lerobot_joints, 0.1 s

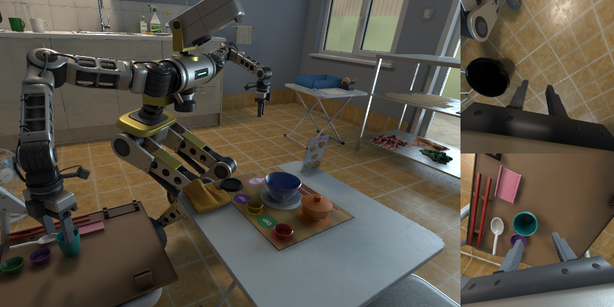R joints 72 130 -108 91 103 -59 48, 41 -647 534, 0 1 -100, 100 -5 0, 58. L joints 47 105 -62 131 89 -73 29, 265 399 597, 0 0 -100, 0 100 0, 36. Torso joints 88. Base. Camera 605 -1009 1012, -31 86 -41, 93 35 4
{"right_j1.pos": 72.4, "right_j2.pos": 130.5, "right_j3.pos": -108.3, "right_j4.pos": 91.4, "right_j5.pos": 102.9, "right_j6.pos": -58.7, "right_j7.pos": 48.2, "right_grip.pos": 53, "left_j1.pos": 47.3, "left_j2.pos": 104.8, "left_j3.pos": -61.6, "left_j4.pos": 130.7, "left_j5.pos": 89.0, "left_j6.pos": -73.4, "left_j7.pos": 28.5, "left_grip.pos": 33, "t1.pos": 87.8, "forward.pos": 0.0, "left.pos": 0.0, "turn_left.pos": 0.0}

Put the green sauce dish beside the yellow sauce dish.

{"right_j1.pos": 76.9, "right_j2.pos": 129.9, "right_j3.pos": -114.4, "right_j4.pos": 79.8, "right_j5.pos": 106.4, "right_j6.pos": -58.4, "right_j7.pos": 38.8, "right_grip.pos": 53, "left_j1.pos": 47.3, "left_j2.pos": 104.8, "left_j3.pos": -61.6, "left_j4.pos": 130.7, "left_j5.pos": 89.0, "left_j6.pos": -73.4, "left_j7.pos": 28.6, "left_grip.pos": 33, "t1.pos": 87.8, "forward.pos": -0.1, "left.pos": 0.0, "turn_left.pos": 0.0}
